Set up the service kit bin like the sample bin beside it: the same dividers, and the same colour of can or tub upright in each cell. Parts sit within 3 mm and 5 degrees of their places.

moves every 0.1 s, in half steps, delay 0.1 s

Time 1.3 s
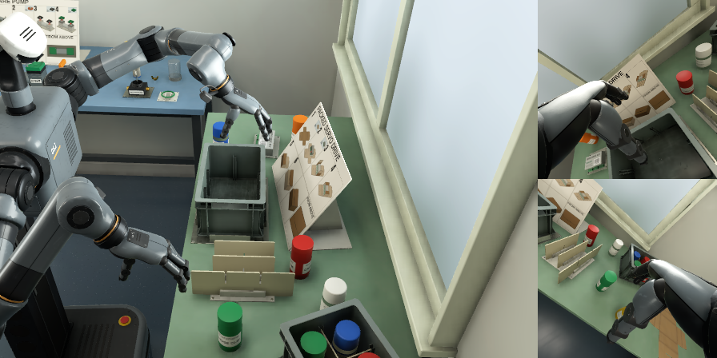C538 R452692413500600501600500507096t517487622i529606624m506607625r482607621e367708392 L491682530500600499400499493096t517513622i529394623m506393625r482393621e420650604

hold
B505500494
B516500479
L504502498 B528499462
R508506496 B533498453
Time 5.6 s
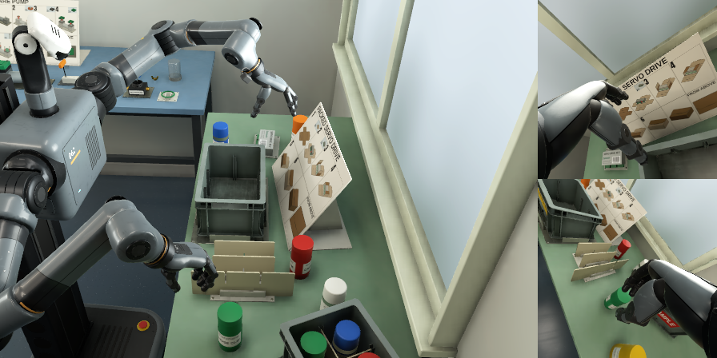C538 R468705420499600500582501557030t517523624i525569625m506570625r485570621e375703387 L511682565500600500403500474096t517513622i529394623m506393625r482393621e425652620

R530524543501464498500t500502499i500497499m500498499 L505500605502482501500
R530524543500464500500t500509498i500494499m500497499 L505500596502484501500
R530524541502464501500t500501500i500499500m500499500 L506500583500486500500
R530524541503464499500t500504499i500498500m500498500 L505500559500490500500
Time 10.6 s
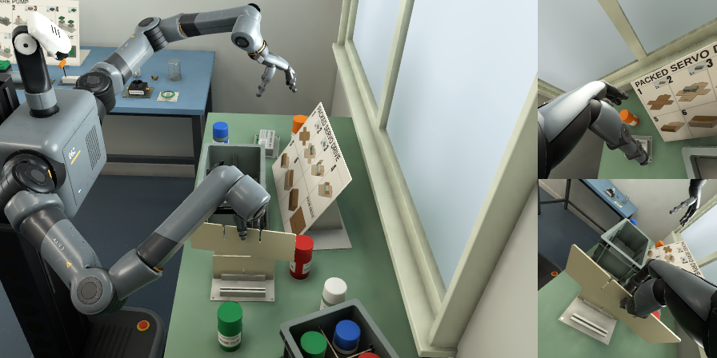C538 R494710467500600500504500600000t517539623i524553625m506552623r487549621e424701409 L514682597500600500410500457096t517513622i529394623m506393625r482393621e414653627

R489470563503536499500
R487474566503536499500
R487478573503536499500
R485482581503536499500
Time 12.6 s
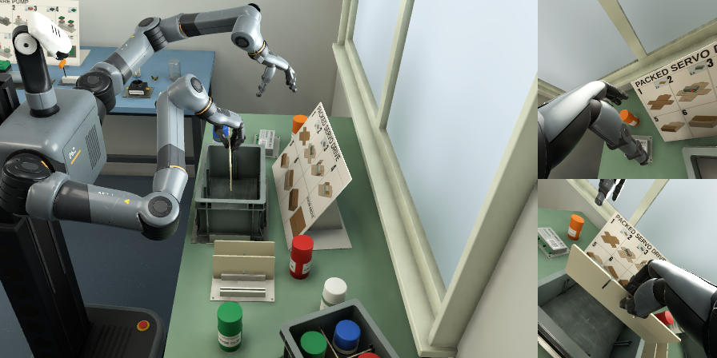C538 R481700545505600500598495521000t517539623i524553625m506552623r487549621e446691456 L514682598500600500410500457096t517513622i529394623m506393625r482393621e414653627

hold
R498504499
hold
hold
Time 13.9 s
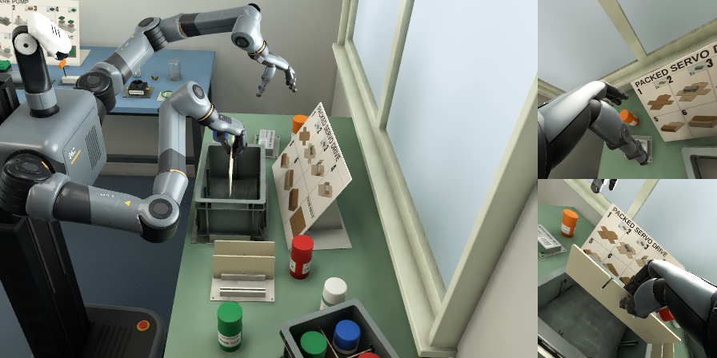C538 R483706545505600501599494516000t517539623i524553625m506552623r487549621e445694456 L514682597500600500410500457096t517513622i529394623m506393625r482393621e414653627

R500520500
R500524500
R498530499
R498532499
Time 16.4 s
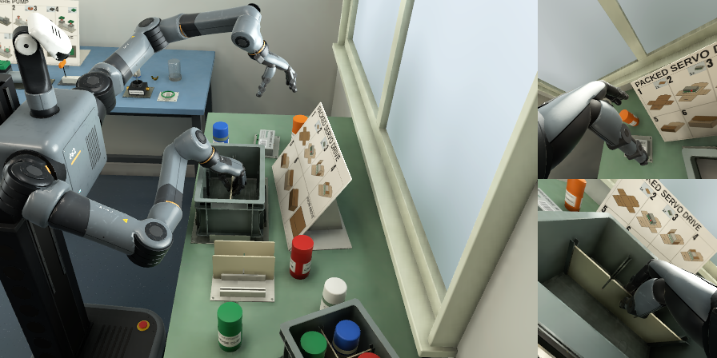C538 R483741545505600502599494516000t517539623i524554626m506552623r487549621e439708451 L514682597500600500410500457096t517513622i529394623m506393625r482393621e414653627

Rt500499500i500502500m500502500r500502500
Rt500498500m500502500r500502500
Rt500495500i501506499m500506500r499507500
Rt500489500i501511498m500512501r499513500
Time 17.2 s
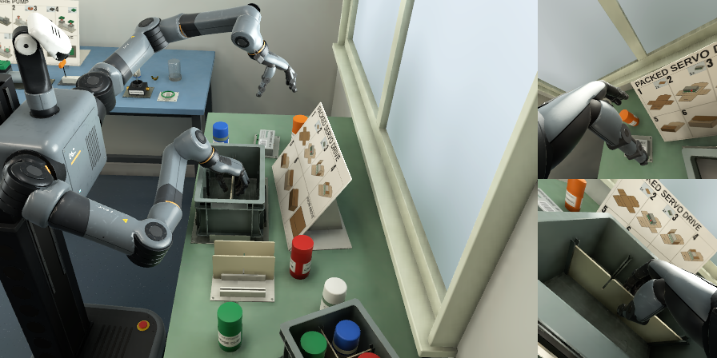C538 R483741545505600502599494516024t517527623i525568625m506566624r486564621e439708451 L514682597500600500410500457096t517513622i529394623m506393625r482393621e414653627

R500476500
R501450498
R501426498
R501410498
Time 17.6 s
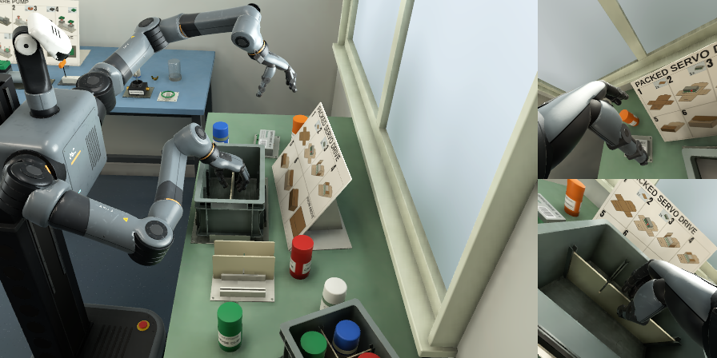C538 R483736545505600502599494516024t517526623i525567625m506566624r486567621e440707451 L514682597500600500410500457096t517513622i529394623m506393625r482393621e414653627

R502398496498494499500e518454508
R502398490498486499500e519450497
R509406469498478499500
R517420451498470499500
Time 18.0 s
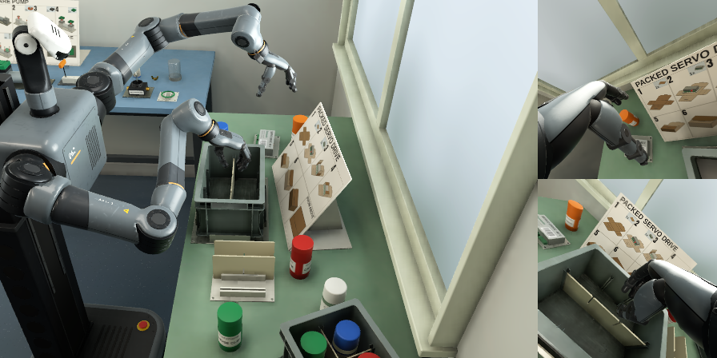C538 R484714544505600502598494521024t517526623i525567625m506567624r486567621e444698452 L514682598500600500410500457096t517513622i529394623m506393625r482393621e414653627

R517452449499468502500
R514478456499466502500
R513494460498464499500
R513500460498464499500
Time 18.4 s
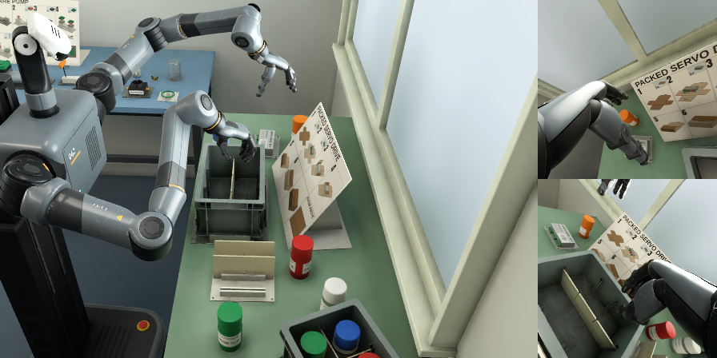C538 R486703535504600502591495541024t517526623i525567625m506567624r486567621e443695441 L514682597500600500410500457096t517513622i529394623m506393625r482393621e414653627

R515504454497464501500
R517508449499464502500
R519512445499464502500
R518518442497464501500
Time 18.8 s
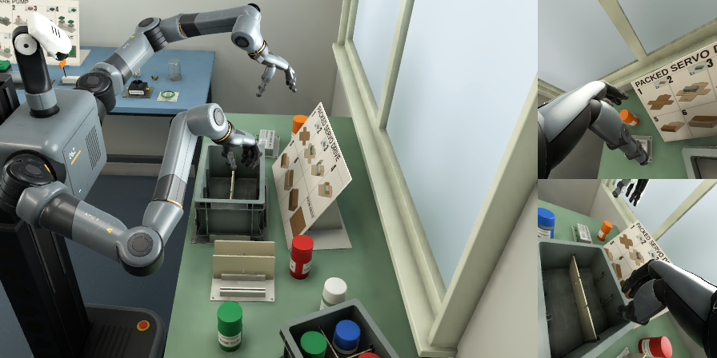C538 R490703524503600502574496567024t517526623i525567625m506567624r486567621e440696431 L514682598500600500410500457096t517513622i529394623m506393625r482393621e414653627

R519522441498464499500
R520524439498464499500
R519524441497464501500
R519524445499464502500
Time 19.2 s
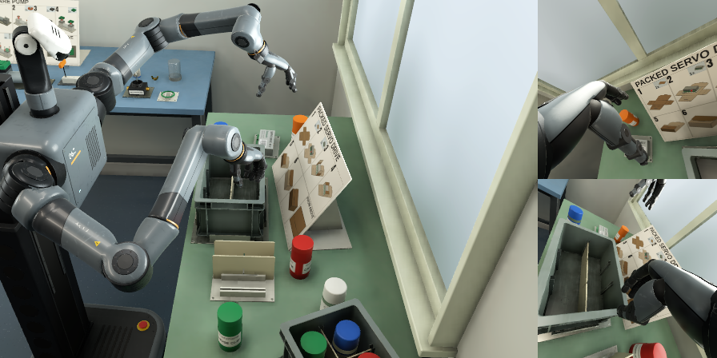C538 R494707513503600502556497583024t517526623i525567625m506567624r486567621e435698422 L514682597500600500410500457096t517513622i529394623m506393625r482393621e414653627

R517524449499464502500
R515524454497464501500
R514522458497464501500
R514524458497464501500
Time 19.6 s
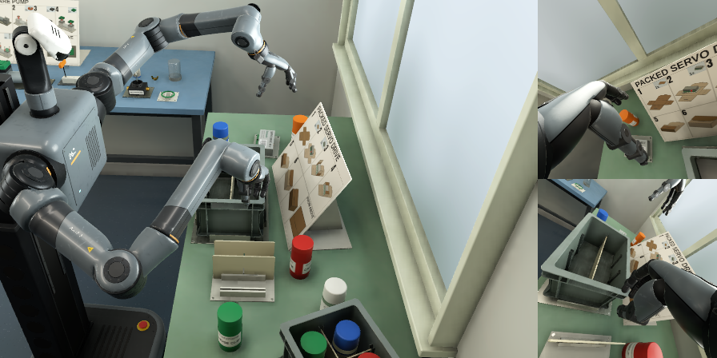C538 R498713500501600502527498596024t517526623i525567625m506567624r486567621e433699418 L514682597500600500410500457096t517513622i529394623m506393625r482393621e414653627

R515532454497464501500
R517540451498466499500
R514544458498470499500
R510542472497476501500
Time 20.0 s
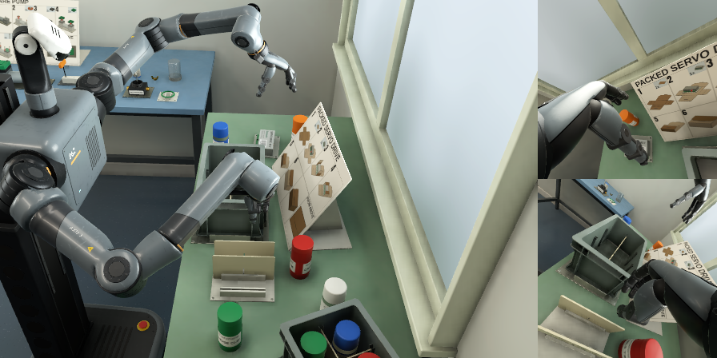C538 R501720490500600501500499600024t517526623i525567625m506567624r486567621e433699419 L514682598500600500410500457096t517513622i529394623m506393625r482393621e414653627

R506530485497484501500
R502518496500492500500
R500508500500496500500
R498504499
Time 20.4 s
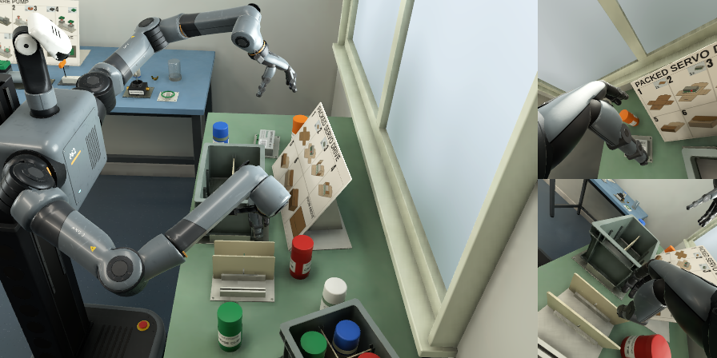C538 R502727485500600500487500599024t517526623i525567625m506567624r486567621e433700420 L514682597500600500410500457096t517513622i529394623m506393625r482393621e414653627

hold
hold
hold
R501516498
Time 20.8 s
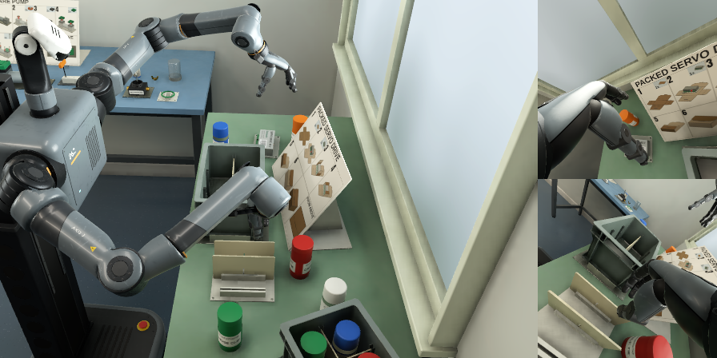C538 R502727485500600500486500599024t517526623i525567625m506567624r486567621e434700421 L514682597500600500410500457096t517513622i529394623m506393625r482393621e414653627

R501532498
R500540500
R500538500499498497500
R500538500
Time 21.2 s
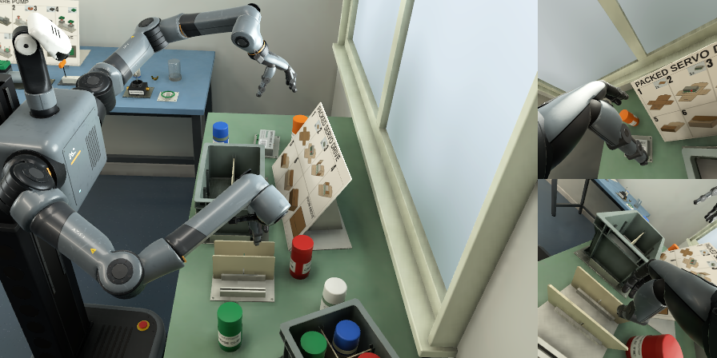C538 R502733485499600500486500599024t517526623i525567625m506567624r486567621e433702421 L514682597500600500410500457096t517513622i529394623m506393625r482393621e414653627

R500534500t500503500i500497500m500498500r500498500
R500532500t500505500i499494500m500496500r500496500
R500528500
R500516500t500504500i499494499m500496500r500496500
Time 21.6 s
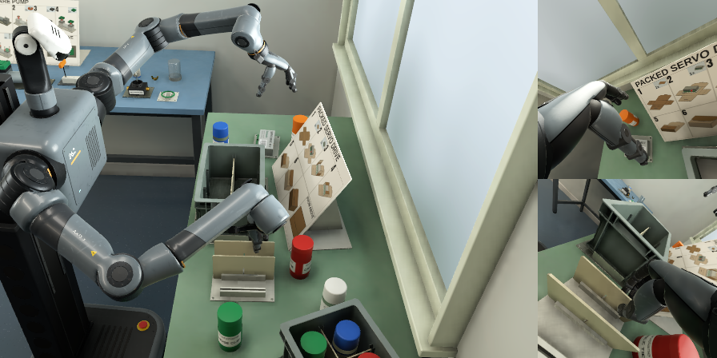C538 R503741485500600500485500599019t517529623i525565625m506565624r486565621e432705421 L514682597500600500410500457096t517513622i529394623m506393625r482393621e414653627

Rt500503500i499494499m500496500r500496500
Rt500503500i500495500m500496500r500496500
Rt500503500i500497500m500496500r500496500
Rt500504500i500496500m500496500r500496500
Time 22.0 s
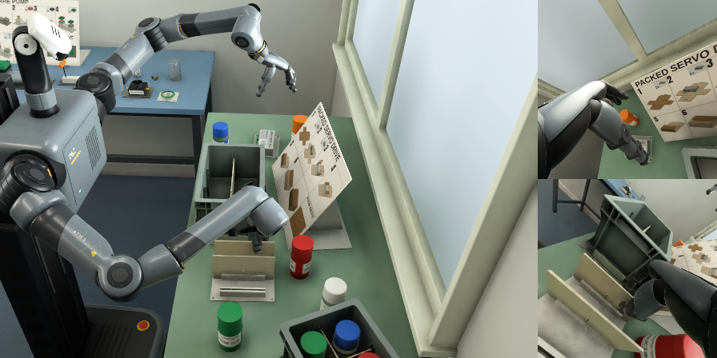C538 R503743485501600500485501599008t517534623i524557625m506559624r486559621e431706422 L514682597500600500410500457096t517513622i529394623m506393625r482393621e414653627

Rt500504500i500496500m500496500r500496500
Rt500504500i500496500m500495500r500496500
Rt500499500i500501500m500495500r500496500
Rt501507498i500496498m500499499r501494500
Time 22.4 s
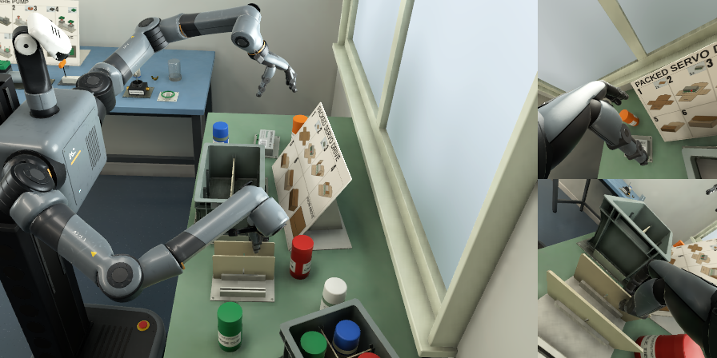C538 R503743485501600500485501599001t517536624i524554625m506554624r487554621e431706422 L514682597500600500410500457096t517513622i529394623m506393625r482393621e414653627

Rt502521492i499488495m500497498
R498498499t504532484i498481491m500494495
R498480499t505533483i498479490m500492495r500495498
R500456500i498478489m500491495r500494497
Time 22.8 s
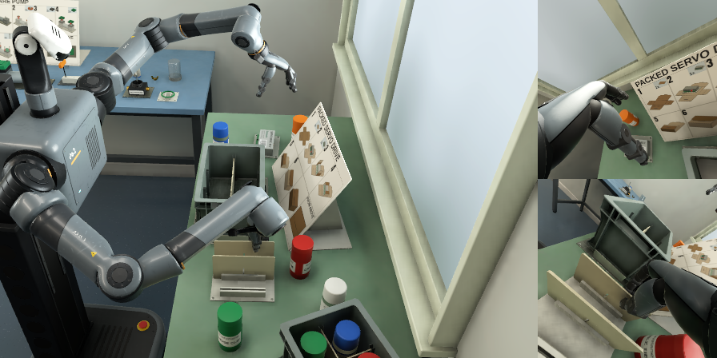C538 R502743485500600500486501599000t517540623i524554625m506553623r487550621e431706421 L514682597500600500410500457096t517513622i529394623m506393625r482393621e414653627

R501430498
R500410500m500492496e514458493
R498402506
R497400512
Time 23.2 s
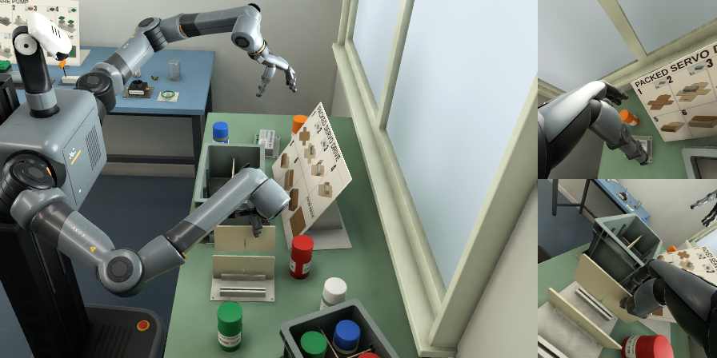C538 R503726485501600500486500599000t517540623i524554624m506552623r487549621e433700420 L514682597500600500410500457096t517513622i529394623m506393625r482393621e414653627

R495404526501500503500
R493412543
R491428561502500501500
R488444580504498502500
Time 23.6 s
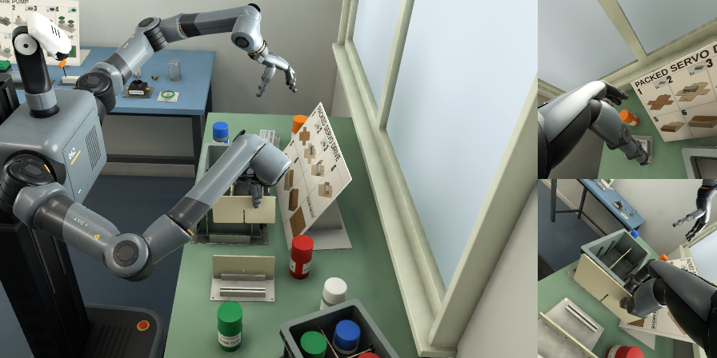C538 R501706493500600500486500599000t517540623i524554624m506552623r487549621e438691424 L514682597500600500410500457096t517513622i529394623m506393625r482393621e414653627

R483464591
R483482597502498501500
R483496597
R482504599504500502500
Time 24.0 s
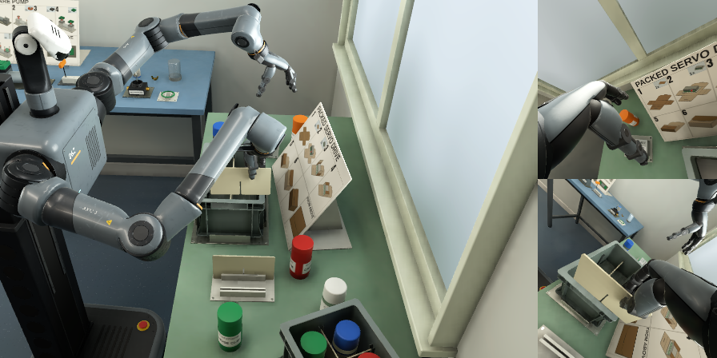C538 R498699513499600502484498599000t517540623i524554625m506552623r487549621e443687434 L514682597500600500410500457096t517513622i529394623m506393625r482393621e414653627

R482508599
R484508600504500500500e512492557
R481510601504498500500e508492558
R483510597e506494563
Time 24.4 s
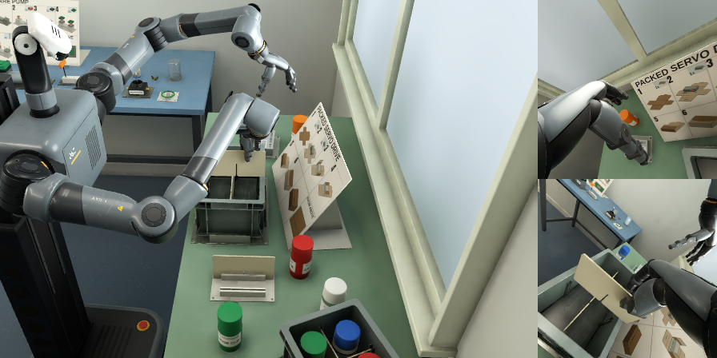C538 R494701535498600504484496599000t517540623i524554625m506552623r487549621e446686447 L514682597500600500410500457096t517513622i529394623m506393625r482393621e414653627

R485508587e502492557
R487508571502500501500
R492504549
R495504528503500499500i498477489m500493497
